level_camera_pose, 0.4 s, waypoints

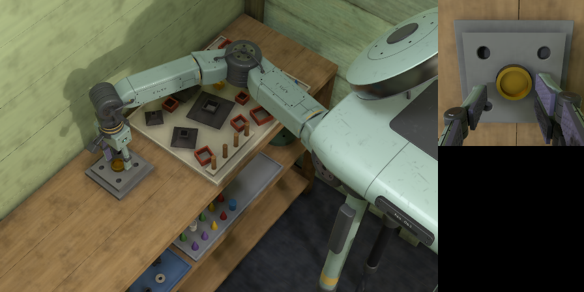R -286 1431 993, 0 100 0, -77 0 64, 51. Base. Camera 2247, -1 81 58, 100 1 0
R429858498500600500423500564051 B500500500

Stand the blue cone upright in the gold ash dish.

R463854519499600500423499564031
